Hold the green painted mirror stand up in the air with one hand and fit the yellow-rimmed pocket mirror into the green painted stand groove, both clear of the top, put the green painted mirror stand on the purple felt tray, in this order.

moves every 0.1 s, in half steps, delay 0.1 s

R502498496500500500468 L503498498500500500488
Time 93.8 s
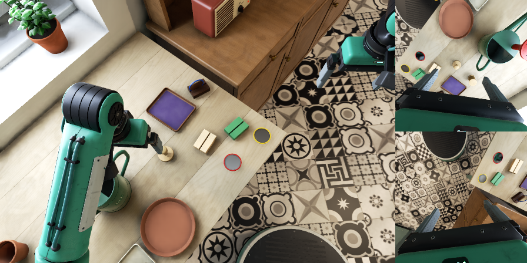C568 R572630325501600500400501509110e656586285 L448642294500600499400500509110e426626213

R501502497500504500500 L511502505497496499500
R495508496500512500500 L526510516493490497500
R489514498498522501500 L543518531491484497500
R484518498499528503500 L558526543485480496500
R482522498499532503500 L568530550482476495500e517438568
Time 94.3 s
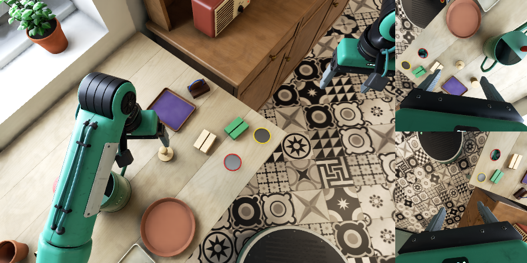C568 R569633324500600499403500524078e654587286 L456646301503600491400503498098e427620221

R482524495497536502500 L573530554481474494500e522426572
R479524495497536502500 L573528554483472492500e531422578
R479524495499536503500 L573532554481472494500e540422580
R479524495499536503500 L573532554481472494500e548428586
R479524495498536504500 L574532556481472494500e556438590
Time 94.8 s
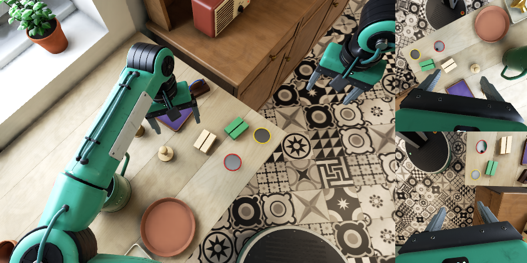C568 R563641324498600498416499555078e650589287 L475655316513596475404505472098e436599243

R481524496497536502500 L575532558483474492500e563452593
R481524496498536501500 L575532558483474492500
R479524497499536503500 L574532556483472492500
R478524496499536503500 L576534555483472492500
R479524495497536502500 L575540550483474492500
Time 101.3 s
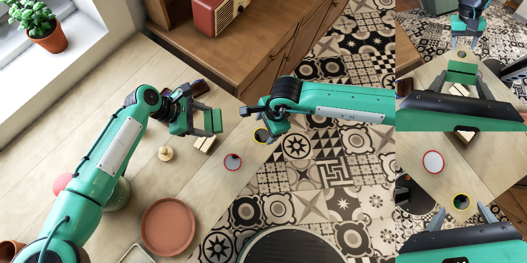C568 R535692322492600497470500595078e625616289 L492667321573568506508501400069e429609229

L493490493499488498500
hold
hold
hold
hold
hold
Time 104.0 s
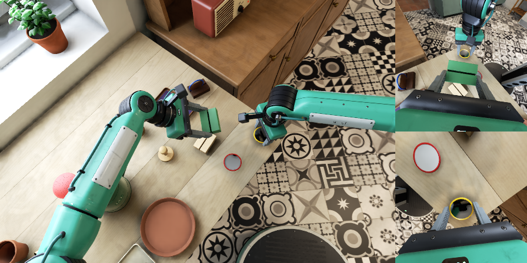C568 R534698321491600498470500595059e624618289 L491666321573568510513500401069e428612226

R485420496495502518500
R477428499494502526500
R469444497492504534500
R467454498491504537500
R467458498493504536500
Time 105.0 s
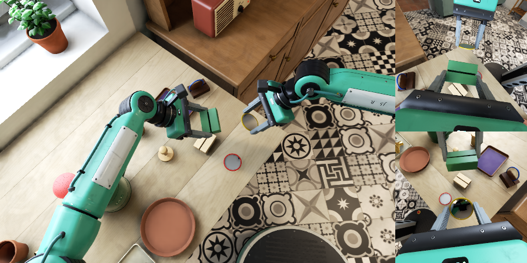C568 R519670321439578488478497597059e640625292 L491666320573568510513500401069e428612226

R470458499493504536500
R470456499491504537500
R470456499491504537500
R471456496494504538500
R472456497494504538500
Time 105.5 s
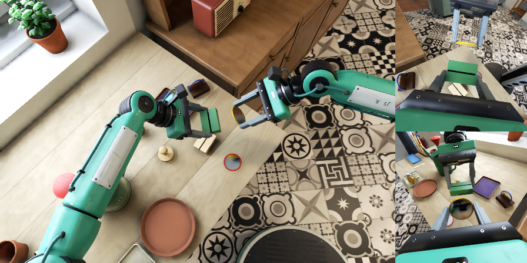C568 R510659322416552486482498598059e642637292 L491666320573568510513500401069e428612226

R472456497491504537500
R470458499490504536500
R461468495494504533500
R451480495495504528500
R447498490497502517500
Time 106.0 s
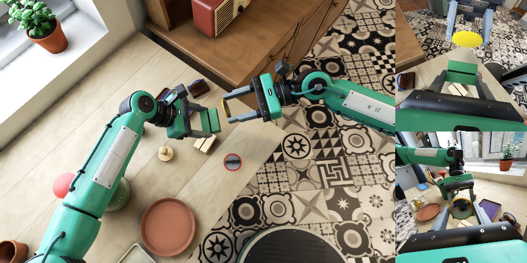C568 R500649321403522486486500599059e635652287 L491666320573568510513500401069e428612226

R453508491498502508500
R466510492
R479508495
R492502496
hold
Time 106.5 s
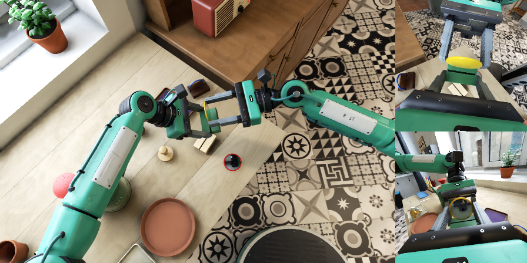C568 R490651320402516487487500599059e626655285 L491666320573568510513500401069e428612226

hold
hold
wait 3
R499504496502500499500
R496508493
R497508492
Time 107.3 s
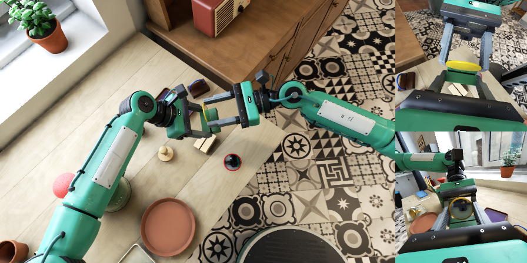C568 R489652320402517487487500599059e626655285 L491666320573568510513500401069e428612226

R498506494501500497500
R501504494
R502504496
R505506497
R505504497
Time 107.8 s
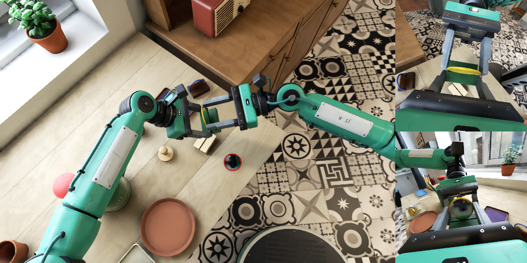C568 R489654319402518487487500599059e626655284 L491666320573568510513500401069e428612226

R503504498
R503506498
hold
hold
hold
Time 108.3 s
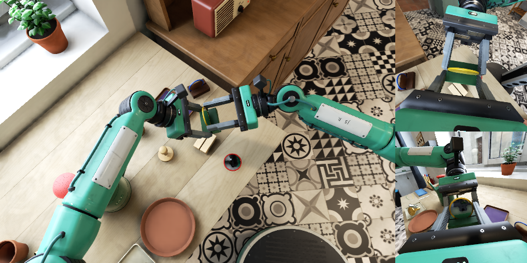C568 R489656319402518487487500599059e626656284 L491666320573568510513500401069e428612226

R503502498
R506508498
R506510498
R505506497
R503504498
hold
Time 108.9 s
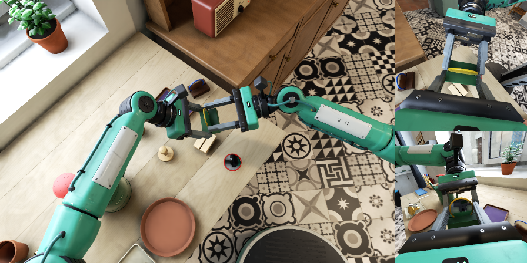C568 R490657319402517487487500599059e626658284 L491667320573568509513500401069e428612226

R503502498
R503502498500500500500
hold
hold
R502500496
R501498497501500497514
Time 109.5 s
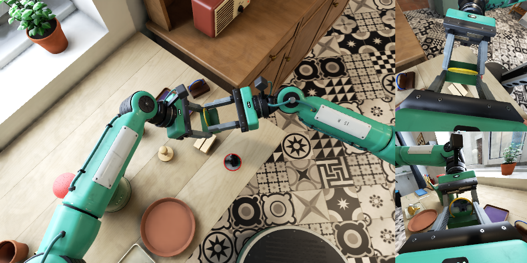C568 R490657319402517487487500599059e626658283 L491667320572568509513500401069e428612226

hold
R503500498500500500500
hold
R503496498
R511492498
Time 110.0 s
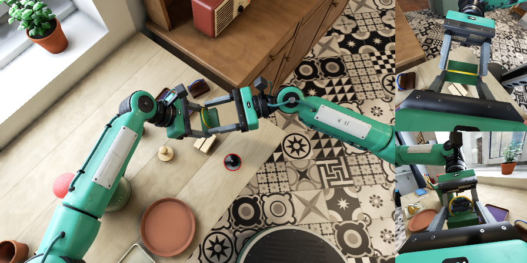C568 R490658319402517487487500599073e626658284 L491666320573568510513500401069e428612226

R523490499
R541488504
R557484505 L502496499
R571480508 L495498503500496500500
R578480508 L485500510499492503500
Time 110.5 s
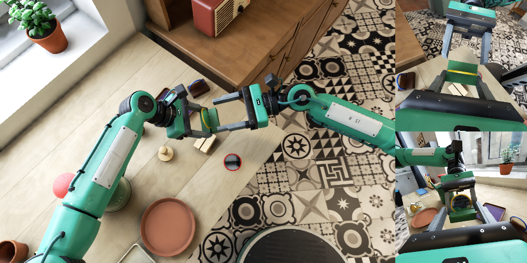C568 R499655321402517487487500599073e638658286 L491666321573568510513500401069e428612226

R571480505 L476504519499486506500
R560482503 L469504526500482507500
R543486502 L459506533498478508500
R530490501 L453508537497476509500
R517494500 L445510544498472511500
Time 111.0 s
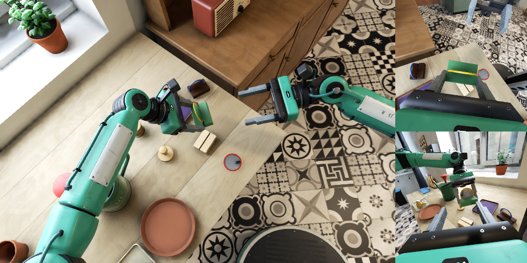C568 R515651323402517487487500599073e651658287 L482668328567572520529500404069e429609227

L440510548496468512500
R501498497 L438510547496466512500
L438512547495468511500
L439520549494468509500
L442530549494468509500
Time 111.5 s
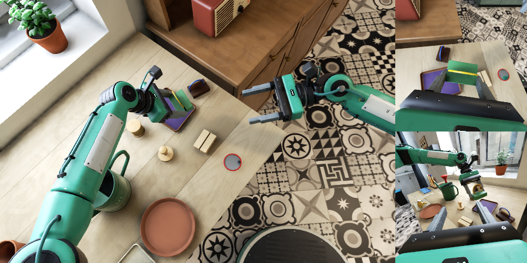C568 R516651323402517487487500599073e651658287 L465672342551579533555499417069e432602235

L452544540497472507500
L465552526499480503500
L480552513503488501500
L493546504504496499500
L502534499503498498500
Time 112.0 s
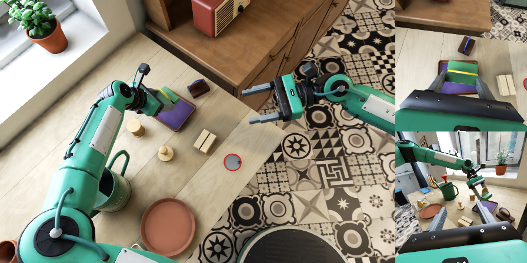C568 R516651323402517487487500599073e651658287 L455686350542581541570500428069e435604242

L502524496
L502510496502500499500
hold
L502496496
hold
